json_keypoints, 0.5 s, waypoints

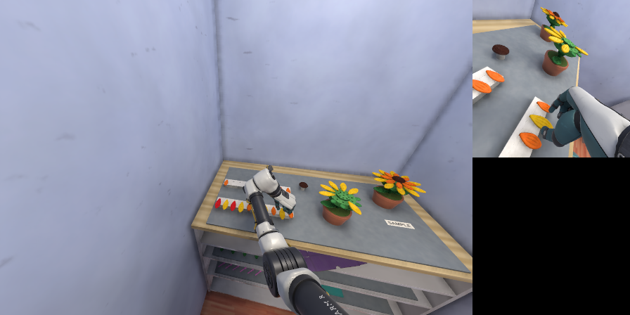R 552 -329 75, 10 -4 -99, -36 -93 0, 18, tips 15 24 124, 16 70 125, 6 43 74, -10 40 66, -22 39 59. Base. Head -10 31. Camera 88 -18 678, 84 -15 -53, -17 -99 0
{"arm": {"points": [540.2, -324.5, 194.3, 558.7, -311.7, 74.9, 545.3, -346.8, 75.0], "thumb": [15.0, 23.8, 124.4], "index": [15.6, 69.9, 125.2], "middle": [5.9, 43.0, 73.8], "ring": [-9.9, 39.9, 66.0], "little": [-21.7, 38.8, 59.2]}, "base": [0.0, 0.0, 0.000], "head": [-0.172, 0.540]}

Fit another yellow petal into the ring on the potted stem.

{"arm": {"points": [539.7, -323.4, 165.5, 557.8, -311.6, 46.1, 544.6, -344.7, 46.2], "thumb": [15.0, 25.2, 124.8], "index": [14.7, 68.8, 125.8], "middle": [5.9, 43.1, 74.5], "ring": [-9.8, 40.1, 65.9], "little": [-21.1, 39.4, 59.2]}, "base": [0.0, 0.1, 0.000], "head": [-0.171, 0.540]}
